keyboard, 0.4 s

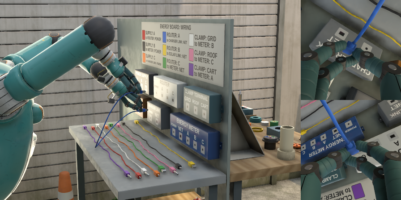R -54 265 1561, 63 74 23, -5 -27 96, 0, tips 0 -10 144, 12 14 147, -12 -4 141. L -53 384 1786, 70 71 11, -53 41 74, 0, tips 0 11 145, 12 -14 147, -12 5 141. Base. Camera 510, 0 19 98, 100 1 0

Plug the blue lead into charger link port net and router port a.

L> d11 f21 s10 k2 e1 j2
